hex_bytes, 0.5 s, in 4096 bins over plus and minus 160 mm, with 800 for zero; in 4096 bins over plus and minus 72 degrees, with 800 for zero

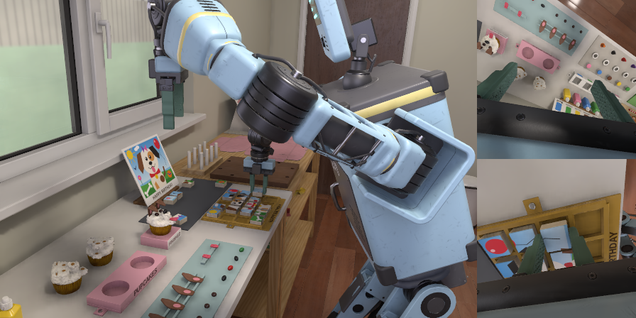R 88 570 1434, 1 100 0, 95 0 -31, 36. L -127 168 816, 0 100 0, -1 0 -100, 110. Base. Camera 605, 1 30 95, 100 -2 0

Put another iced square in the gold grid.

800801895800800800883800800800800800800000800800800
